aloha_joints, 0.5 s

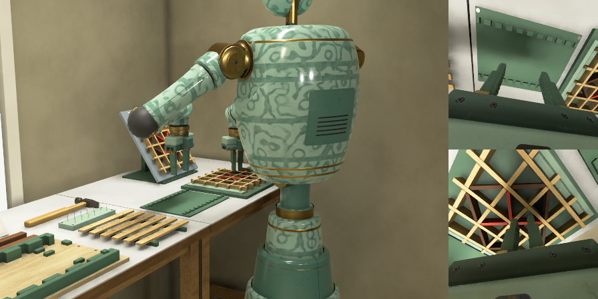R joints 32 5 -52 92 75 -133 110, 381 -18 64, 0 0 -100, -10 -100 0, 16. L joints 7 59 -31 135 89 -116 119, 272 286 113, 0 0 -100, 47 -88 0, 60. Torso joints 413. Base. Camera -1448 1177 569, 83 -52 -20, -53 -85 0
[0.122, 1.030, -0.540, 2.349, 1.550, -2.028, 2.083, 0.55, 0.556, 0.082, -0.912, 1.611, 1.302, -2.325, 1.916, 0.14, 0.413, 0.000, 0.000, 0.000]

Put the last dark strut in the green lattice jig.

[0.122, 1.030, -0.541, 2.349, 1.550, -2.028, 2.083, 0.55, 0.696, 0.204, -0.844, 1.439, 1.335, -2.151, 1.254, 0.14, 0.413, 0.000, 0.000, 0.000]
